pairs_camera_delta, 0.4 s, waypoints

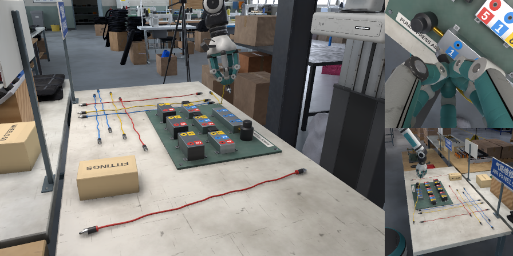R 118 -162 1029, 18 97 15, 2 -16 99, 2, tips 0 -8 145, 9 -3 145, 7 7 145, -6 7 145, -9 -3 145. Base. Camera 437, 0 -92 -39

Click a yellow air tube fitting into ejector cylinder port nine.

position x=-1 y=+1 z=+0 rotation rx=+0.1 ry=+0.0 rz=-0.2 grip=+4 thumb thumb_x=+0 thumb_y=+14 thumb_z=-9 index index_x=-21 index_y=+7 index_z=-16 middle middle_x=-14 middle_y=-18 middle_z=-16 ring ring_x=+14 ring_y=-18 ring_z=-16 little little_x=+21 little_y=+7 little_z=-16
